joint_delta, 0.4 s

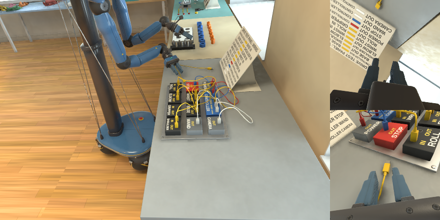R joints -43 4 90 -60 -97 -91, 479 -108 56, 53 -69 -50, -80 -61 0, 30. L joints -3 -4 125 12 -62 -164, 568 149 197, 84 -22 -50, 1 92 -40, 26. Torso joints 697. Base. Camera 541 -1530 807, -10 79 -60, 99 6 -9

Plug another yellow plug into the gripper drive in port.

R501499493504507506500
